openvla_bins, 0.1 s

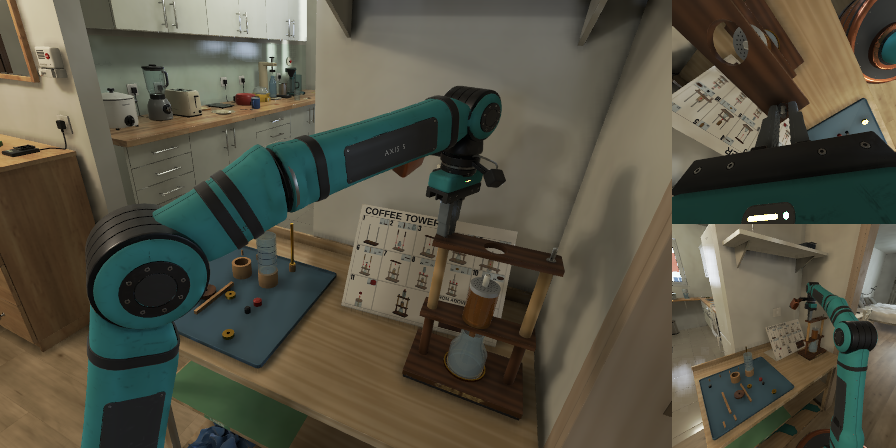R 222 8 722, -4 90 44, -77 25 -58, 14. Base. Camera 676, 4 -90 -44

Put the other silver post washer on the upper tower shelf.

128 130 129 128 128 128 17 128 128 128
